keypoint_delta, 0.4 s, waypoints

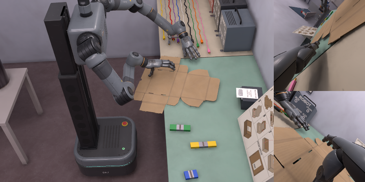R 64 1350 1556, 41 91 0, 91 -41 0, 96, tips 17 -37 106, 32 130 106, 6 131 107, -20 130 104. L 264 1397 1757, 30 92 -25, -21 32 92, 28, tips 59 -103 74, 33 -143 96, 6 -153 101, -22 -144 97. Base. Camera 2181, -5 69 72, 100 7 0

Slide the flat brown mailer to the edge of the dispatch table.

R492475477501501494500499480t500500500i500500500m500500500r500500500 L500500499499501505501499497t500500500i500500500m500500501r500500500 B500500500
